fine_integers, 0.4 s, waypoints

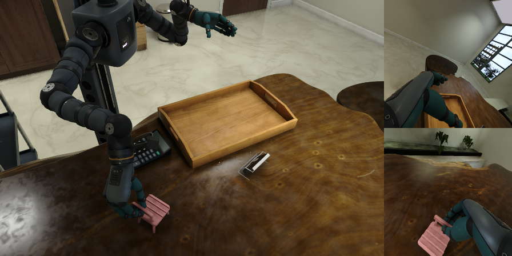R 447 -610 103, 35 9 -93, -7 -99 -12, 3, tips 16 37 124, 21 56 125, 4 54 125, -13 51 121, -27 53 109. L 479 101 277, 67 -67 -33, -71 -71 0, 96, tips 15 12 123, 21 -106 124, 4 -106 125, -13 -107 122, -28 -104 102. Camera 676 -915 736, -21 69 -69, 95 31 1
44679,-60975,10315,-29848,1413,-5295,337,1591,3684,12390,2071,5645,12519,372,5398,12467,-1283,5076,12094,-2743,5254,10891,47872,10142,27722,20826,-8620,14748,9600,1503,1197,12309,2111,-10565,12424,397,-10618,12530,-1256,-10690,12154,-2815,-10437,10222

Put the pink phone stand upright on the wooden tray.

44925,-60301,16143,-29810,932,-5261,0,1757,5523,11665,2027,4388,12064,427,4799,12163,-1181,4876,12006,-2735,5249,10892,47855,10148,27727,20827,-8623,14745,9600,1502,1195,12310,2112,-10563,12425,397,-10616,12531,-1257,-10692,12153,-2815,-10436,10223
